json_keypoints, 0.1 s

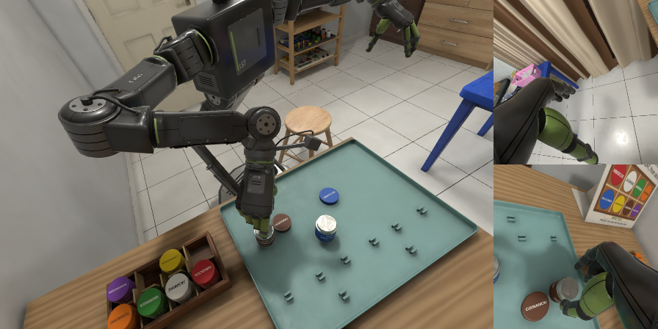R 421 -385 98, 0 1 -100, 40 -91 0, 36, tips 15 12 124, 15 82 126, 6 44 74, -10 41 66, -21 39 59. L 437 280 209, 0 0 -100, -100 0 0, 96, tips 15 12 123, 21 -106 124, 4 -106 125, -13 -107 122, -28 -104 102. Base. Camera 607 -566 570, -52 45 -73, 77 62 -17
{"right": {"points": [420.3, -385.6, 218.1, 409.3, -359.1, 98.3, 432.1, -410.6, 98.0], "thumb": [14.7, 11.7, 124.2], "index": [15.1, 82.3, 125.7], "middle": [6.4, 43.7, 74.1], "ring": [-10.1, 40.6, 65.7], "little": [-21.3, 38.8, 59.2]}, "left": {"points": [437.5, 279.8, 328.6, 379.3, 279.9, 208.8, 495.3, 279.9, 208.5], "thumb": [15.1, 12.0, 123.1], "index": [21.1, -105.7, 124.2], "middle": [4.0, -106.2, 125.3], "ring": [-12.5, -106.9, 121.5], "little": [-28.1, -104.4, 102.2]}, "base": [0.0, 0.0, 0.000]}

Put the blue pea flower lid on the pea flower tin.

{"right": {"points": [439.5, -336.1, 214.9, 427.5, -308.6, 95.3, 450.1, -360.7, 94.6], "thumb": [14.0, 11.6, 124.2], "index": [15.1, 81.9, 125.8], "middle": [6.4, 43.7, 74.5], "ring": [-10.1, 40.6, 65.8], "little": [-20.7, 38.8, 59.7]}, "left": {"points": [437.5, 279.9, 328.6, 379.3, 280.0, 208.7, 495.3, 280.0, 208.5]}, "base": [0.0, 0.1, 0.000]}
